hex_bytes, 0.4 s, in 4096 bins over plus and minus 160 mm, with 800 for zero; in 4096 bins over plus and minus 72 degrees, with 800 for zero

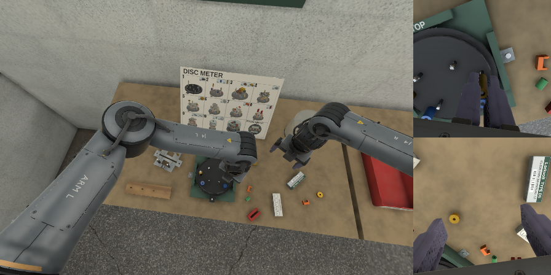R 307 698 225, 0 100 0, 75 0 -66, 94. L 95 751 164, 0 100 0, 80 0 -61, 11. Base. Head 7 66. Camera 836, 0 91 41, 100 0 0

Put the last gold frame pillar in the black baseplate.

8008008008008008000007FE8048E97F5805800E81800800800800800
